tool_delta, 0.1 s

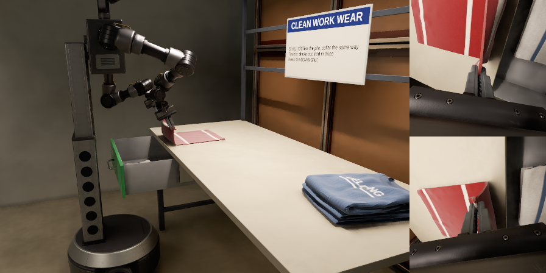R -195 411 1859, 35 92 16, -85 38 -37, 5. L -296 380 2095, 37 92 11, -89 38 -26, 3. Base. Camera 1340, 0 24 97, 100 1 0

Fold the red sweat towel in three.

R500505501499500500495 L499505502499500500502 B500500500
